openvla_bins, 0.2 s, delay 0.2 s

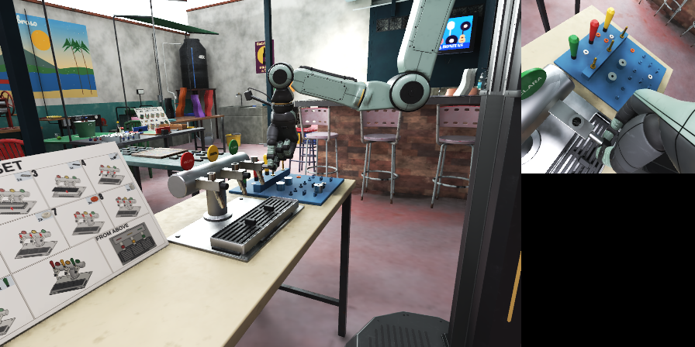R 38 -28 932, -22 96 -19, 39 27 88, 2, tips 21 42 148, 21 73 150, 8 54 75, -13 52 67. Base. Camera 1149, -4 -97 -25

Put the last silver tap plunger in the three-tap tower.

124 128 129 128 128 128 0 128 128 128 128 128 128 128 128 128 128 128 128 128 128 128
